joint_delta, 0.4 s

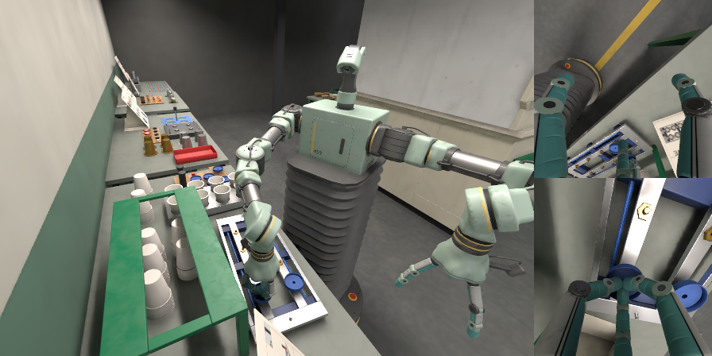R joints 82 -9 -97 47 -121 97 70, 571 85 74, 0 -1 -100, -74 68 0, 0, tips 0 -9 143, 7 3 143, -6 3 143. L joints 105 80 -98 111 -125 117 43, 386 458 219, 0 0 -100, 62 78 0, 142, tips 0 82 147, 71 -41 147, -71 -41 147. Torso joints 387. Base. Camera 915 385 708, -66 -56 -49, -66 75 2

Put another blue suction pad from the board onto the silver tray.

R592609520713520570565549t500473504i525515503m474515503 L501501501504499502503500m500500500 B500500500
